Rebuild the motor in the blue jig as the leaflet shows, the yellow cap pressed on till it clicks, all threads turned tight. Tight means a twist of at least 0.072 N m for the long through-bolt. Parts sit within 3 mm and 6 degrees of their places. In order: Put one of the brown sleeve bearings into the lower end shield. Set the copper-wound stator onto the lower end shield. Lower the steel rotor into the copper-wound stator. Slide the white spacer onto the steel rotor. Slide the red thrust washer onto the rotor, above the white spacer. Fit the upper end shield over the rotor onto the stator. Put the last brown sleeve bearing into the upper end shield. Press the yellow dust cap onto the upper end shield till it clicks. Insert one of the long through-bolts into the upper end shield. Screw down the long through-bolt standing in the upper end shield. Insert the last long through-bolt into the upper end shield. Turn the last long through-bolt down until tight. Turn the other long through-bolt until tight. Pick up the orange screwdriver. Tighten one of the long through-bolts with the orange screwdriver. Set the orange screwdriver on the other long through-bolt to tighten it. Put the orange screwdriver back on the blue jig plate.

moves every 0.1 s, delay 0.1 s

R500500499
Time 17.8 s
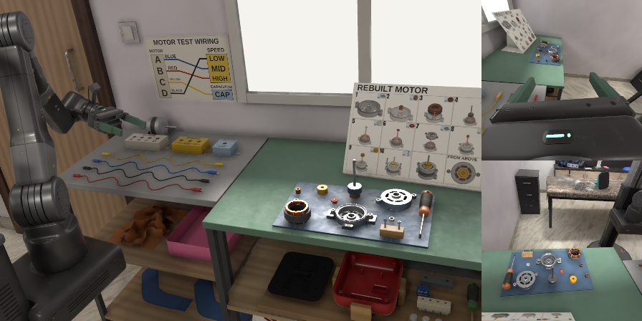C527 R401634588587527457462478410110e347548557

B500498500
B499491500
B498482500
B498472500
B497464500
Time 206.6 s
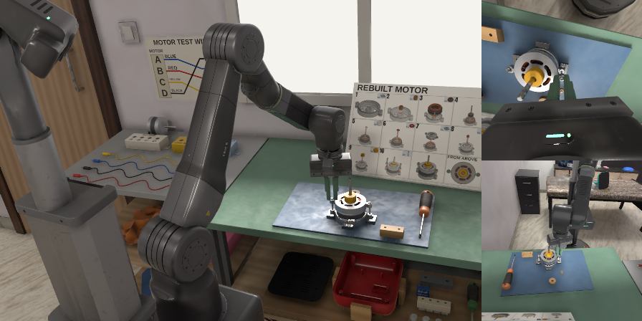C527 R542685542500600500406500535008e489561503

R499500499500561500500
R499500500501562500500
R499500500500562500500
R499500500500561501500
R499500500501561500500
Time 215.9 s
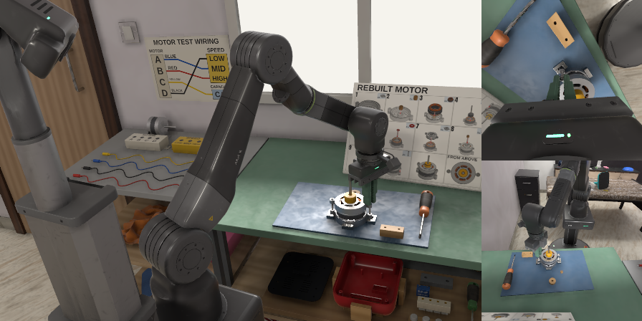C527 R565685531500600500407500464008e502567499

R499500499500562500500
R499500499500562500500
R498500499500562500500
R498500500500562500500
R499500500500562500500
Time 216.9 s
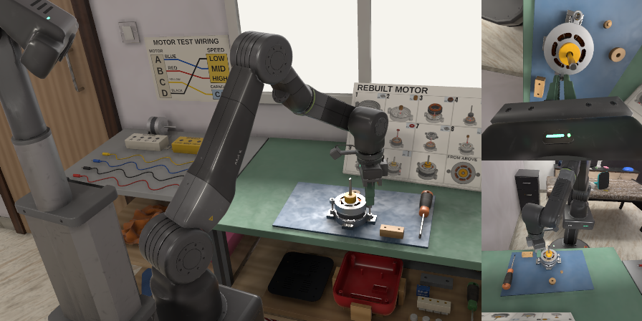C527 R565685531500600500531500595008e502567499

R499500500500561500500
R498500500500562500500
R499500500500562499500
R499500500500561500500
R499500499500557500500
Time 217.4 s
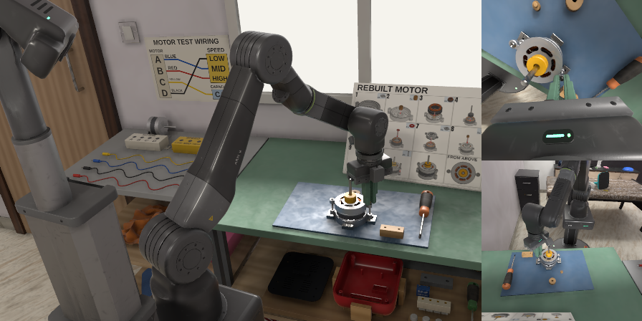C527 R565685531500600500599500514008e502567499

R499500499500553500500
R499500499500543500500
R498500500500531500500
R499500500500517499500
hold
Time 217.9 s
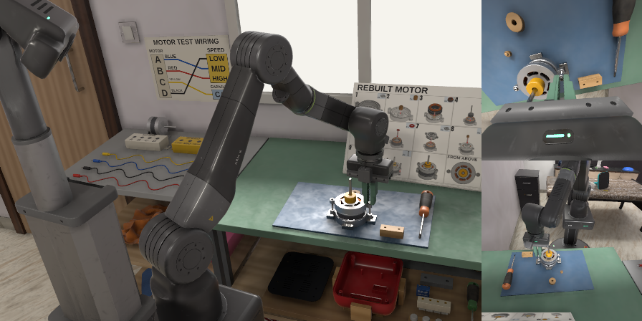C527 R565685531500600500581500441008e502567499

R499500500
hold
R499500500500500500510
R499500500500500500509
R499499500
hold
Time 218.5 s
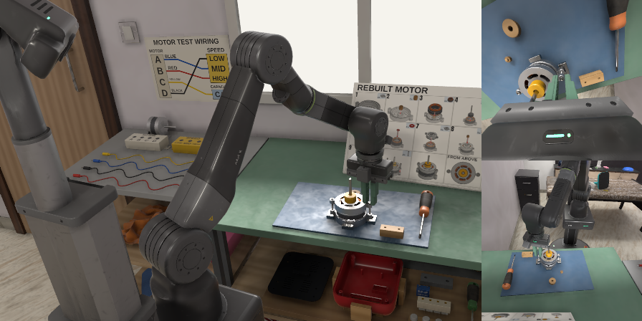C527 R566685531500600500579500439017e502567499

hold
hold
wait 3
R502493500500499500500
R506488502500497500534
R514489504500488500500
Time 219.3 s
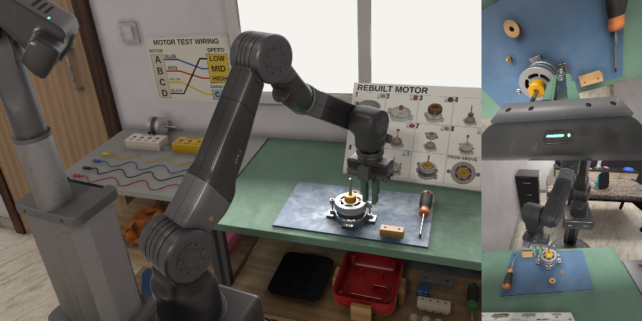C527 R567682532500600500580500440017e502566499

R519496506500476500500
R521500506500463500500
R519501505500454499500
R518501504501449499500
R516501504500447500500
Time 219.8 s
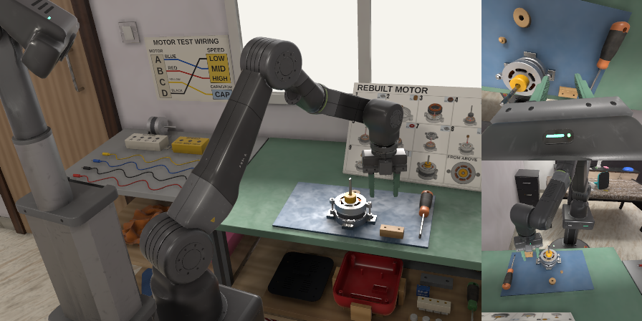C527 R577682535500600500600500505051e508572501

R516501505500447500500
R516501506500447500500
R516501505500448500500
R516501504500448500500
R516501504500447500500
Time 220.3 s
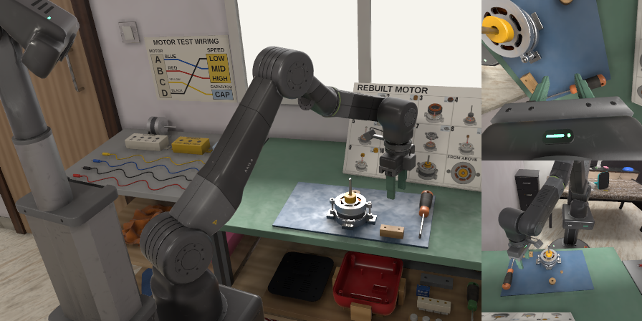C527 R587683537500600500553500585051e514578503

R516501504500447499500
R516501505501447499500
R516501505500447500500
R517502505500447500500
R517502505500448500500
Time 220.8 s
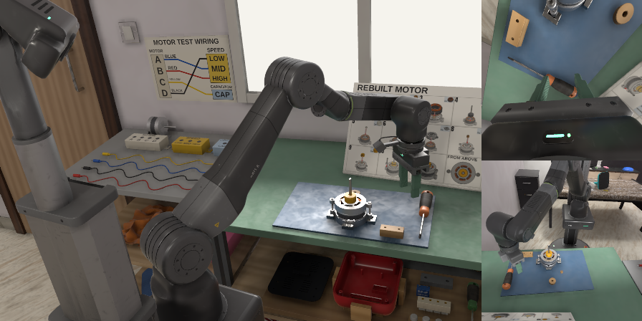C527 R595684539500600500468500595051e519584504

R517502504500450500500
R518503505500454499500
R518506505500465499500
R516508504500477500500
R509509503500489500500
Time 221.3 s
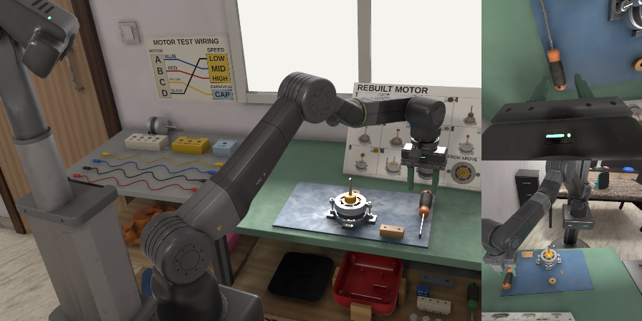C527 R606687542499600500409500542051e526597507

R503507501
R499503500
hold
R499499500
hold
hold
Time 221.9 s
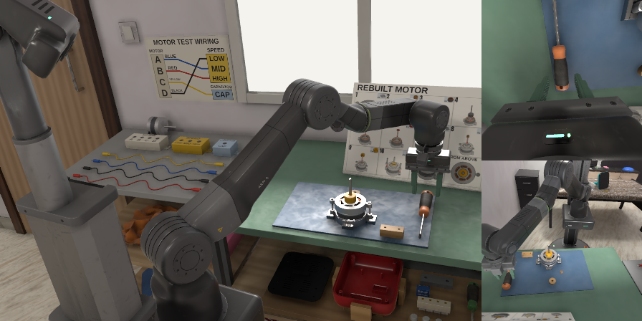C527 R607690543500600500408500540051e527599508

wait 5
R499506499
R499515499
R499519499
R500517500
R499512500
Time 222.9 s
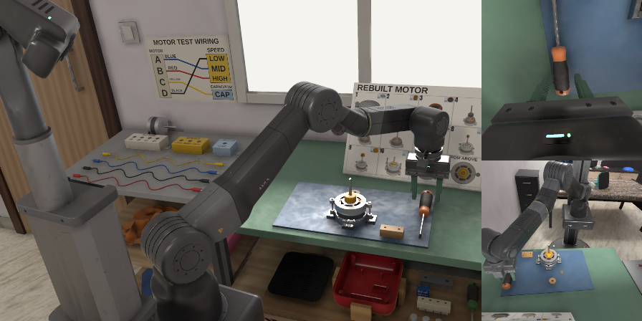C527 R607696542500600500408500540051e529602509

R499507500
R499502500
hold
hold
R499498499501500500460
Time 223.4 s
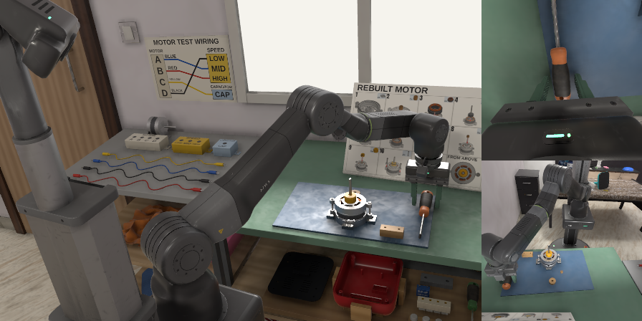C527 R607699543500600500408500540051e529603509

R499498499501500500460
R499499499500500500460
R499499500500500500460
R499499500500500499490
R499499500500500499490
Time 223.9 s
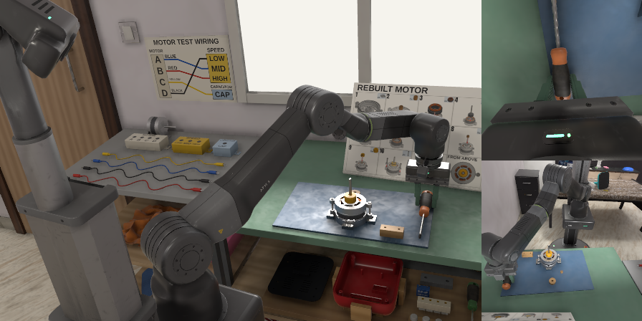C527 R607699542500600500408500540033e529603509

R499499500500500500490
hold
hold
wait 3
R499486499499501497500
R499472499499502494500
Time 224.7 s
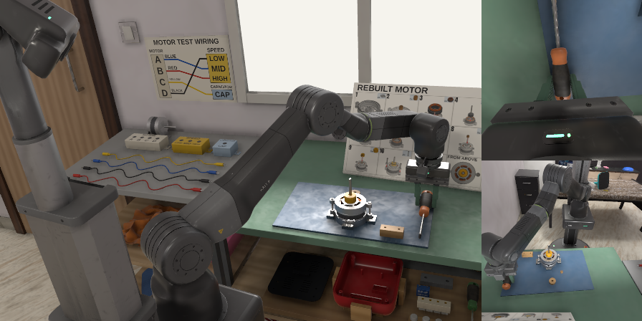C527 R607699542500600500408500540033e529603509

R499460501505504491500
R499457502512506489500
R499461500515507487500
R498467500515508485500
R497468501517511483500
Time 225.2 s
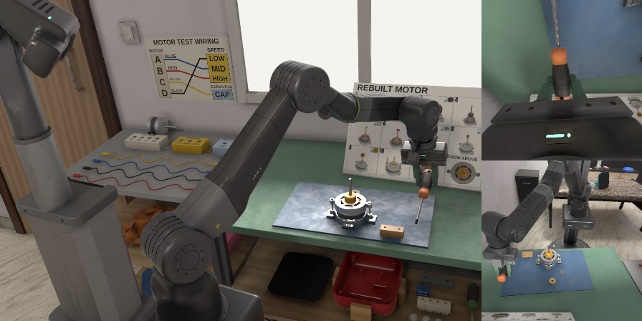C527 R607680543520597515414511550033e517580501

R495463501521513480500
R492460500525513479500
R490461498526511480500
R490469497521508485500
R491477498516506489500
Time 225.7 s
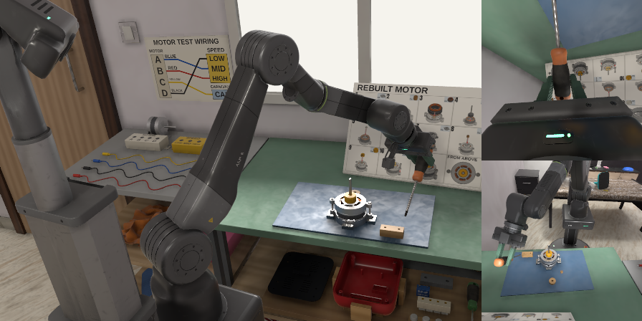C527 R604661543557571541432513572033e502562491

R492482497514505491500
R490482496514504491500
R484479495515501489500
R479477495516498486500
R476480494514493485500
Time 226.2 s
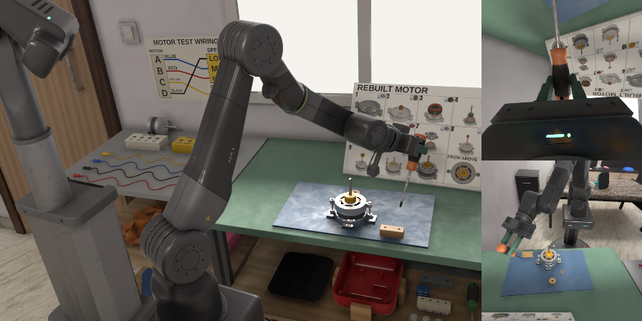C527 R598651541571546553438506578033e496557487

R477483494510489485500
R476487494508484487500
R474488495508482489500
R472489495510480491500
R470489494511479493500
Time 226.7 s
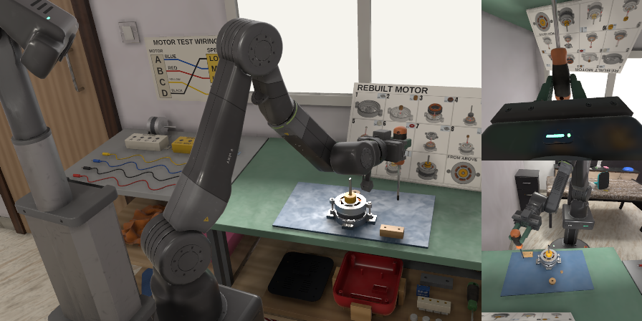C527 R585643539563519575423509563033e499557481

R468489492510480496500
R468490491509483499500
R469495491506489501500
R473501491503494503500
R484504495501497504500
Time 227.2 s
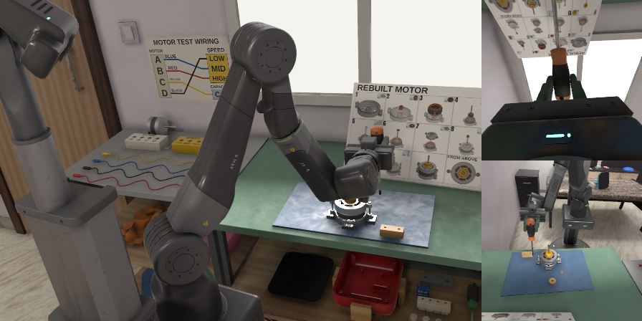C527 R569640535540504592408504540033e503557475

R494506498500499503500
hold
hold
hold
R499500500
R499502500
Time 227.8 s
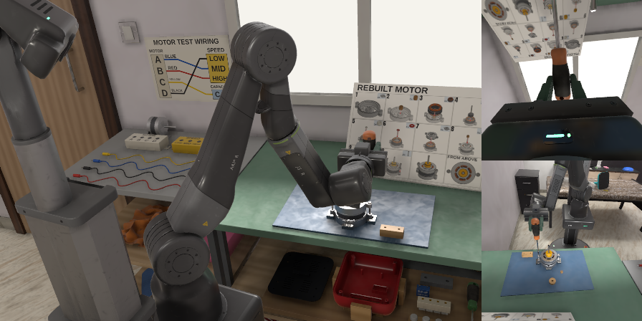C527 R566642534538505592408500538033e503558475

R499503500
R499504500
R499504500
R499504500
R499504500500499500500
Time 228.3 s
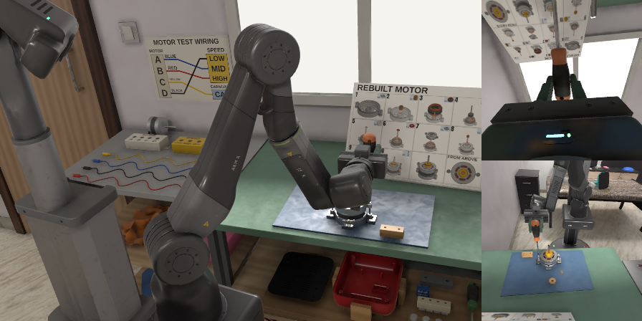C527 R567644534538505592408500538033e505559476

hold
R499499500500500500500
hold
hold
hold
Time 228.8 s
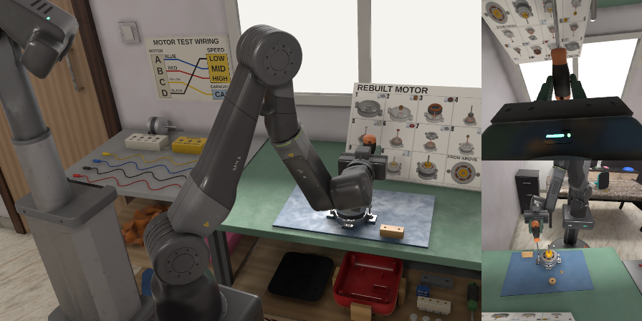C527 R567645534538505592407500538033e506559476

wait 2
R499501499500505500500
R499502499500510500500
R500502500499515500500
R501502499499518501500
R501502499500520501500
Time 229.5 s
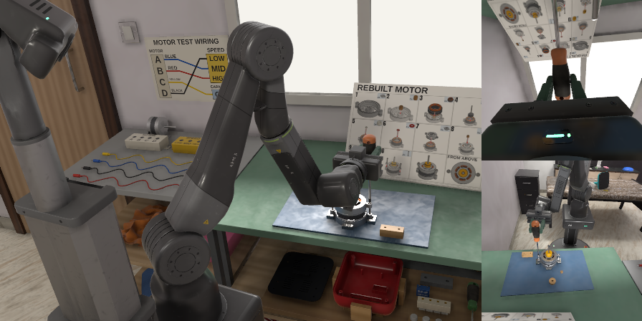C527 R567645534552505585415501552033e502558480

R501502498500521501500
R501502498500521501500
R501502498501521501500
R500502498501521501500
R500502498501521501500
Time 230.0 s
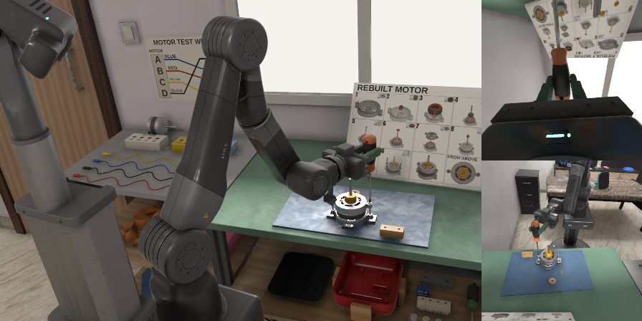C527 R568645533581505558442501581033e488555491

R500502498501521502500
R500502498501521502500
R500502498502521501500
R500502498502521501500
R500502498502521501500
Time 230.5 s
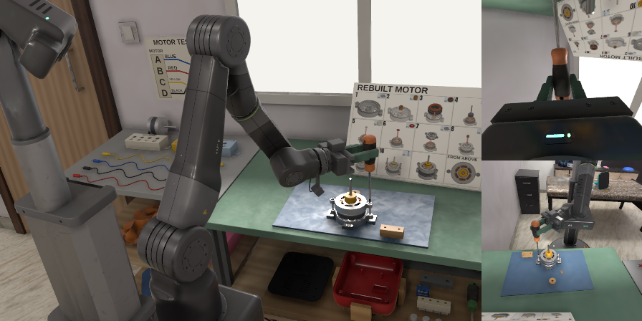C527 R568645532597505525475501597033e481555497

R499502498502521501500
R499502497502521501500
R499502497502521501500
R499502497502521500500
R499502498501521500500
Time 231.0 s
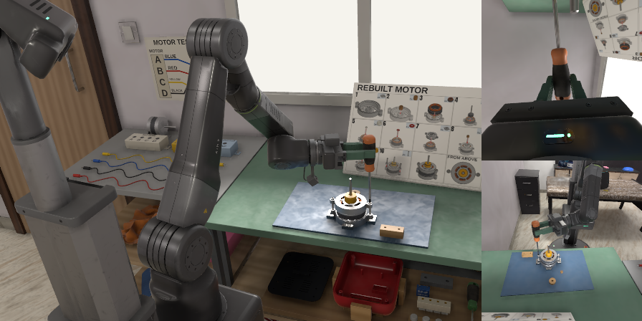C527 R568645531599505489511501599033e481558503

R499502498501522500500
R499502497502522500500
R499502497502522500500
R499502497501522500500
R498502497501522500500
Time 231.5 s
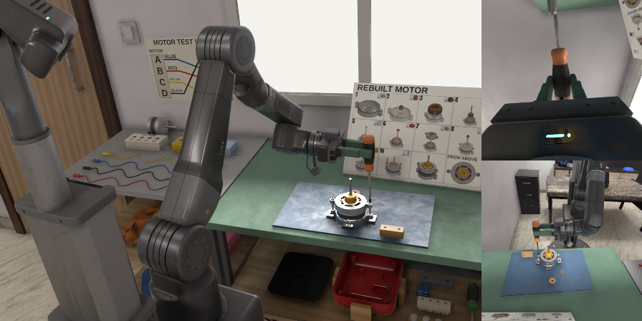C527 R568645530589506454546501589033e485565511

R498502496501521499500
R498502497501516499500
R499502497501509499500
R500502498501501500500
R500502498501497500500
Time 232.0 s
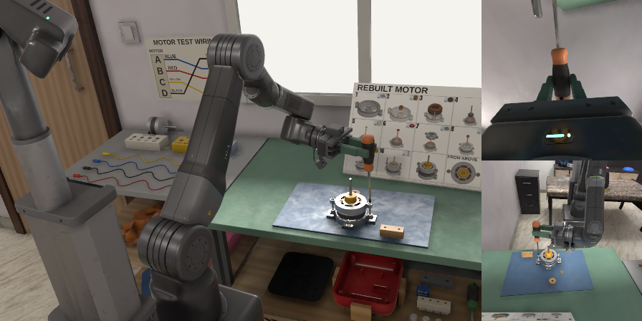C527 R567645530578505438562500578033e489569515

R500502499501497500500
R500502499500498500500
hold
hold
R498494497501499500500
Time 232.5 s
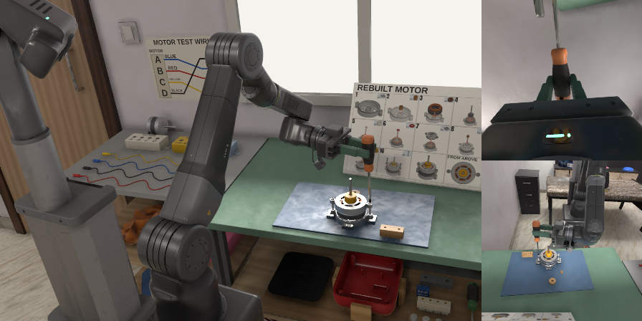C527 R567645530580505440560500580033e488568514

R495487494502497500500
R491485491501489500500
R487490489500480500500
R486495491500473500500
R488497494500469500500
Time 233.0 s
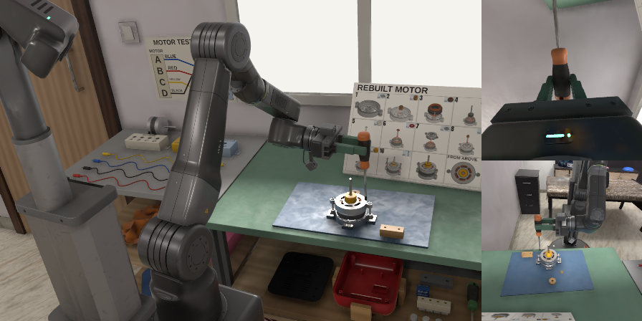C527 R562640526593506464536499593033e479557503

R488499497500468500500
R487499498500467500500
R487499501500467500500
R486499502500467500500
R486499505500468500500
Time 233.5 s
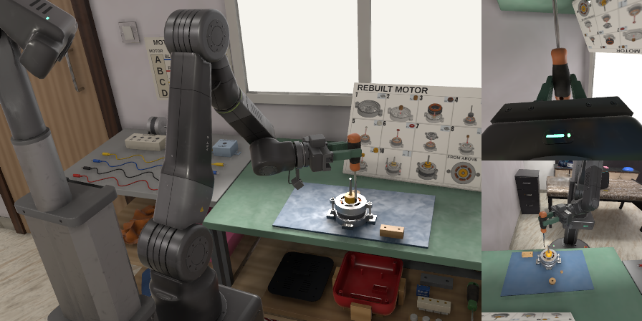C527 R556640526597506523477499597033e472549490

R486499507500468500500
R486499509500467499500
R486499509500466499500
R486499511500466499500
R486499512500467499500
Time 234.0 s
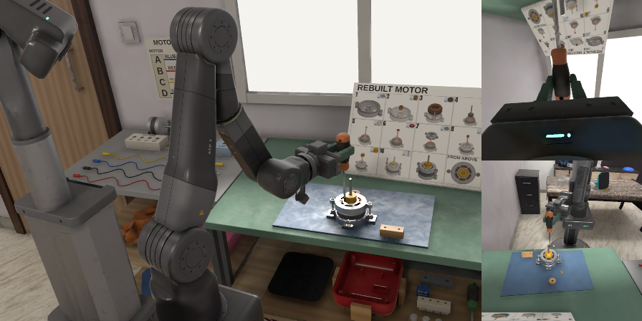C527 R549640531567507574426499567033e480549482

R487499513501466500500
R489499514501466500500
R491499515501466499500
R492499517501467499500
R494501518500472499500
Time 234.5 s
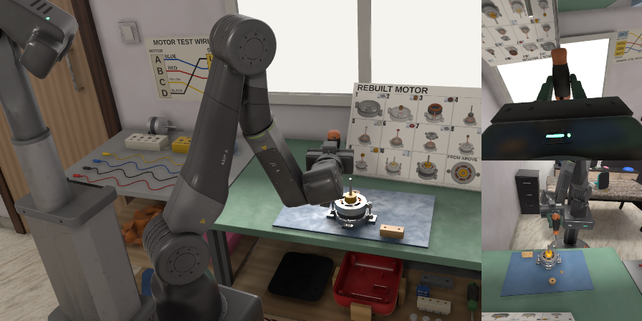C527 R544640538519507598402498519033e494553475

R495502519500480499500
R496503514501489499500
R498504507
R499502502
hold
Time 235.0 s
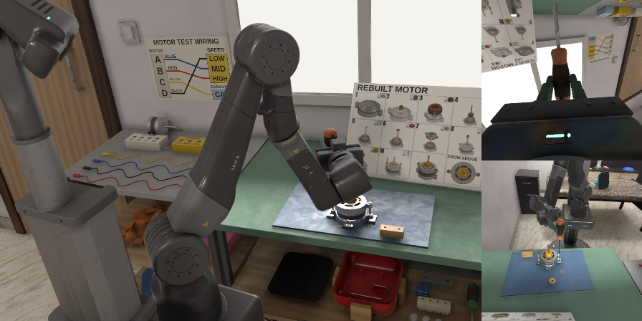C527 R542642544494507600400498494033e505558475

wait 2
R499500500
R499502500
R499504500
R499504499
R499504499
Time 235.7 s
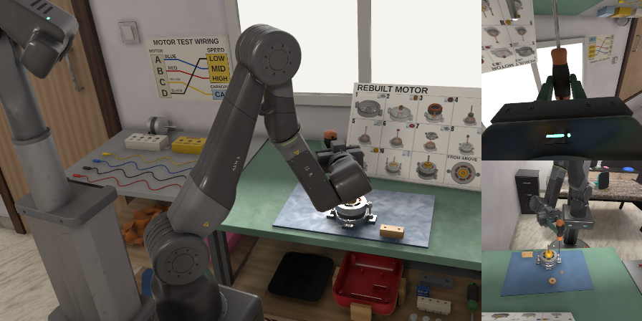C527 R542644544495506600400499495033e506559475

R499504500
R499499500
hold
hold
hold
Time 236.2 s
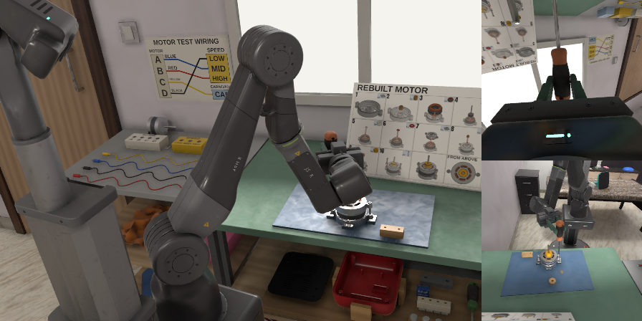C527 R542644544495506600400499495033e506560475

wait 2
R499501500500504500500
R500502500500510500500
R500502500500515499500
R500501501500518500500
R501501500500520500500
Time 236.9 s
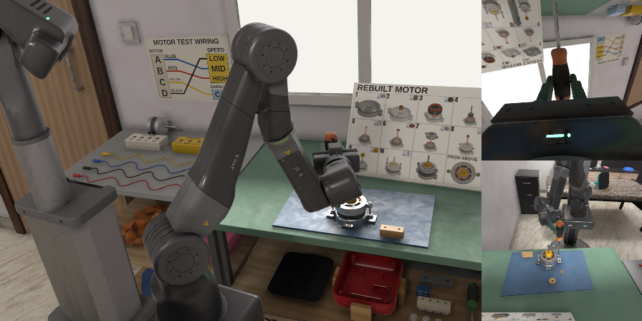C527 R543644544511506599401500511033e501557479

R501501500500520500500
R501501499500520501500
R501501499500520501500
R501501499500520501500
R501501498501520501500
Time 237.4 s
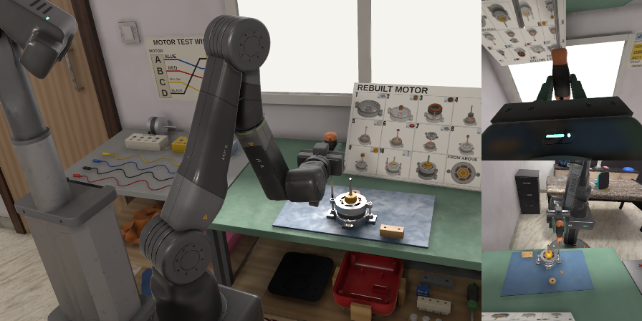C527 R544645544546506589411500546033e487553488

R500501498501520501500
R500501498500520501500
R500501498500520501500
R500501498501520501500
R500501498501520501500
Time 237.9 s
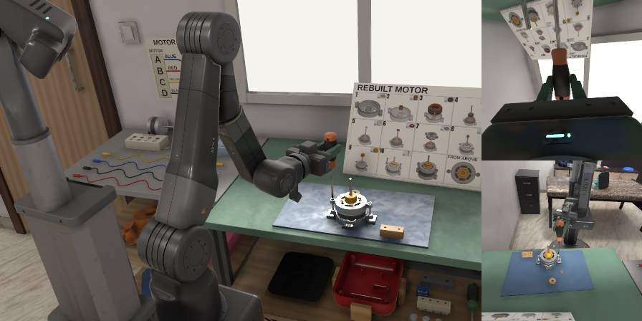C527 R544644543575506566433500575033e474552495

R500501498501520501500
R500501498501520501500
R500501498501520501500
R500501498501520501500
R499501498501520501500
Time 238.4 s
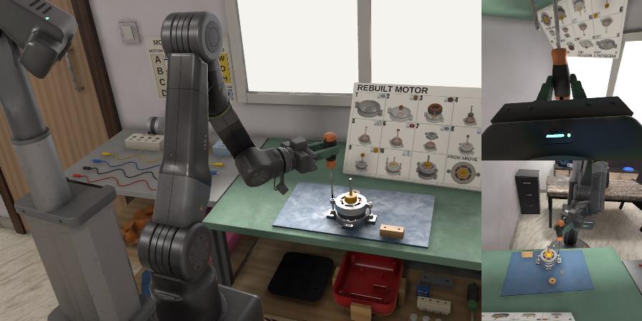C527 R544645542594506535465500594033e468552500

R499501498501520501500
R499501498501520501500
R499501497501519501500
R499501497501520501500
R499501497501521501500
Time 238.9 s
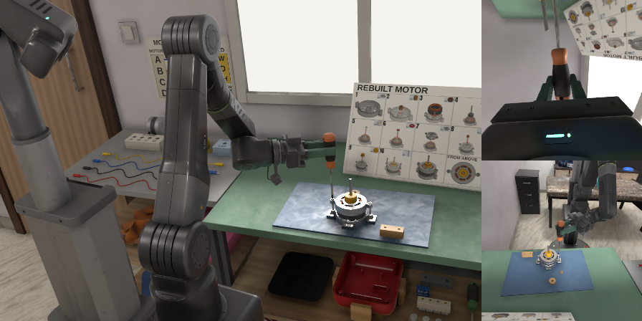C527 R544645541600506500500500600033e468556506

R499501497501520500500
R499501497501515500500
R500501498501508500500
R501501498501501500500
R501501499501496500500
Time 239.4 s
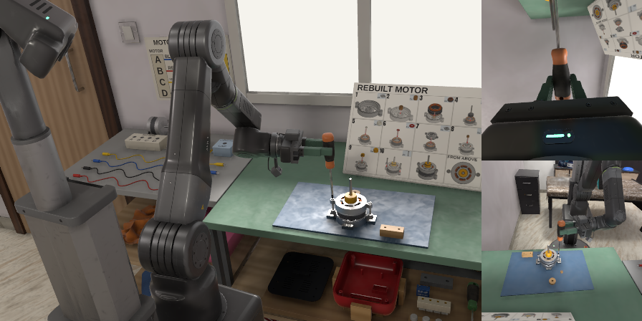C527 R543645540597506477523500597033e469559510

R501501499500496500500
hold
hold
R501501499500506501500
R500501498500513501500
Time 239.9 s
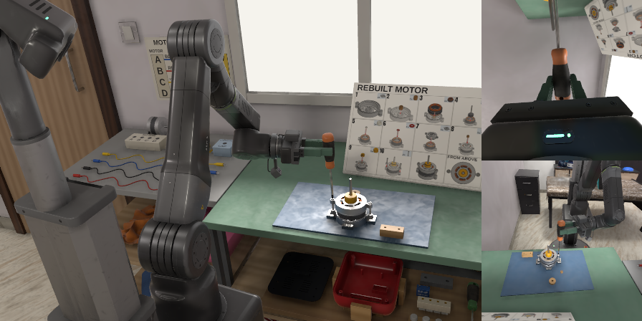C527 R544645540598506480520499598033e469559510

R500501498500517500500
R499501497501519500500
R499501497501520500500
R499501497500518500500
R499501497500514500500
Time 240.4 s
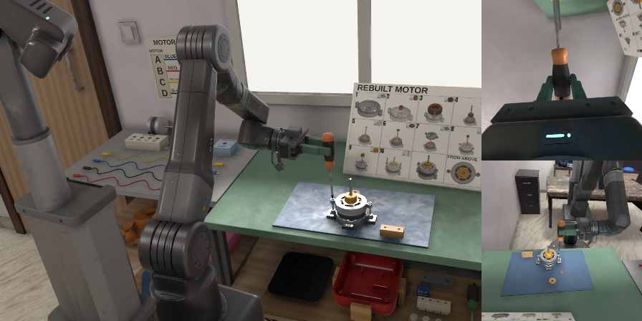C527 R543645540587507452548499588033e474564517

R499501497500510500500
R500501497500503500500
R501501498500497500500
hold
hold
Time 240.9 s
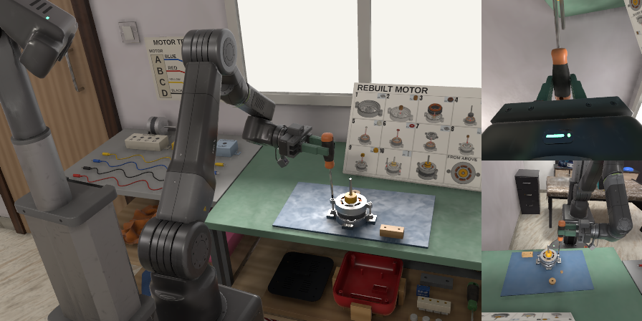C527 R543645540584507447554499584033e474565518

hold
R502490498502500499500
R505480498505500498500
R514477499505498496500
R523483500503495496500
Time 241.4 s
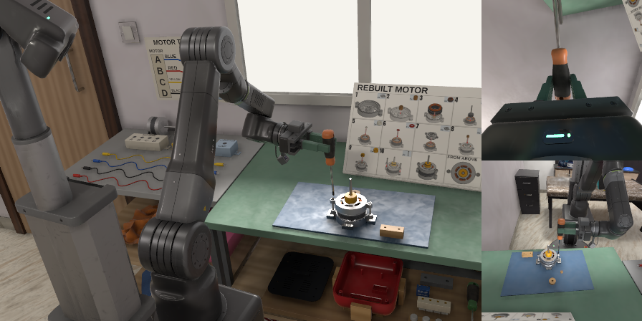C527 R544640540585508447553494584033e474562514

R525491501500492496500
R522496501498490497500
R520500503494486497500
R520501504491482497500
R519502504489479498500
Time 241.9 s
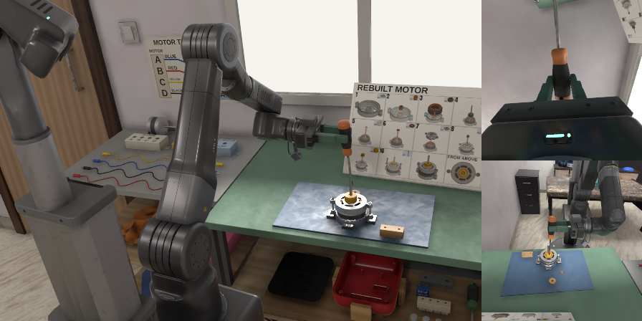C527 R557637541593500464536496593033e476561511

R518503505488477500500
R518504506486475500500
R519506507484472500500
R518507507482471502500
R517507506481472503500
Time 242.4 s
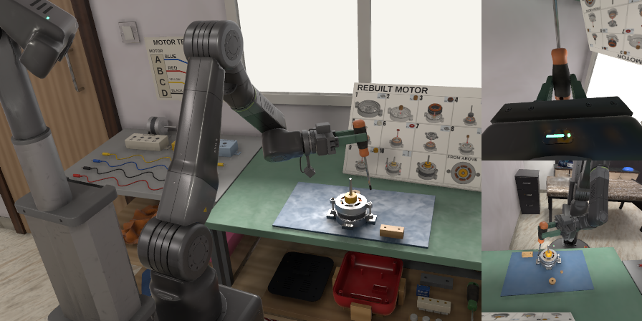C527 R567640544599497510491521597033e480558504

R517508506480473504500
R518510506479473505500
R520512504477475506500
R521513503476478506500
R521513502476482507500
